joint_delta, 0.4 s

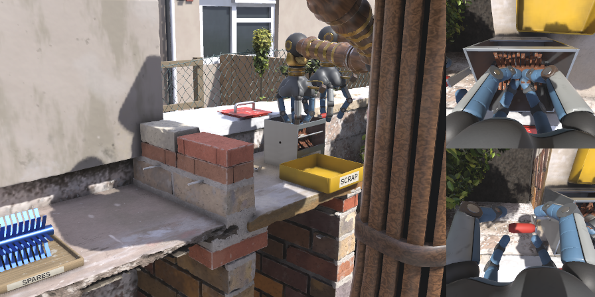R joints 63 70 -94 106 70 -91 -16, 638 -348 154, 0 1 -100, 52 85 0, 84, tips 0 -52 178, 52 0 179, 0 52 179, -51 0 179. L joints -80 62 80 84 -60 -96 -32, 608 -181 133, 0 -1 -100, -86 52 0, 7, tips 0 17 177, 13 4 176, 2 -10 179, -7 1 180. Torso joints 394. Base. Camera -693 857 488, 84 -48 -25, -50 -87 -1

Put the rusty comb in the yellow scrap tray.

R491490513496495484646501t500500500i500500500m500499500r500500500 L500501499500499498500493t499494496i493490496m497515491r520503487 T498 B500500500
